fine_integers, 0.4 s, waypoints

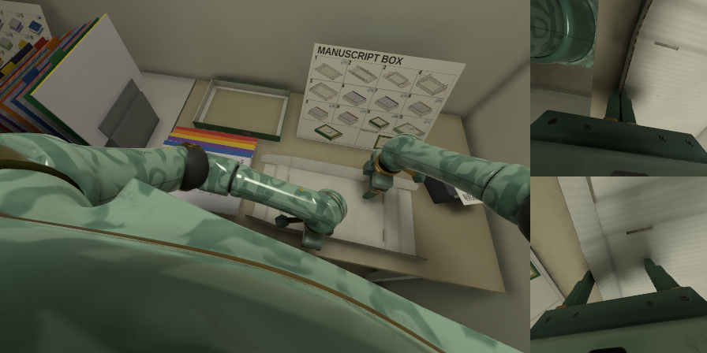R 511 -152 818, 8 1 -100, -98 -20 -8, 87. L 272 -30 826, 0 -2 -100, 98 19 -1, 1. Base. Camera 89 26 1477, 41 18 -89, 41 -91 0
51129,-15167,81791,-23833,19528,-787,8692,27198,-2971,82554,19872,24188,-294,115,0,0,0

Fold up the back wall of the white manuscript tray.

49822,-15588,82143,-22645,18612,-2457,7020,27190,-2981,82560,19920,24202,-284,0,1,-1,-2
